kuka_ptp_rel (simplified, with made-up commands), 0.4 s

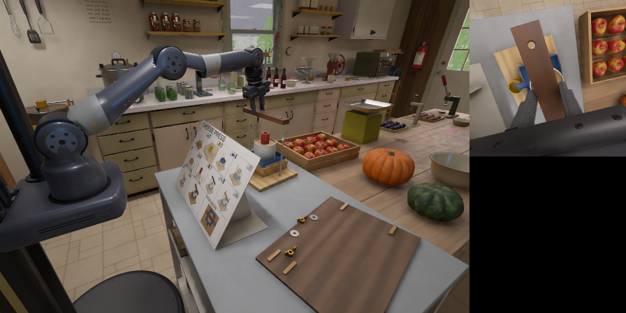R joints -5 67 17 3 84 90, 764 79 293, 21 7 -98, 97 9 21, 36. Torso joints 577. Base. Camera 201 -735 541, 43 79 -43, 88 -48 -1

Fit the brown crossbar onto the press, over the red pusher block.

PTP_REL {A1 -0.02, A2 3.09, A3 -2.28, A4 -0.32, A5 -0.69, A6 -0.06}
GRIP(27.7)
